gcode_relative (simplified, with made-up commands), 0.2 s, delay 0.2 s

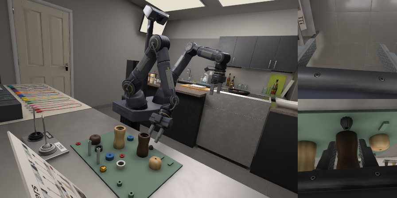R 416 -338 926, 10 -64 -76, 99 16 0, 39. L 483 168 1139, 0 0 -100, 0 100 0, 110. Base. Camera 837 -842 1291, -67 70 -25, 70 70 11

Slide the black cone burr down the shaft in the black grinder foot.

T1 G91 G1 X0.4 Y-0.3 Z-14.7
T2 G91 G1 X-0.3 Y0.0 Z0.1
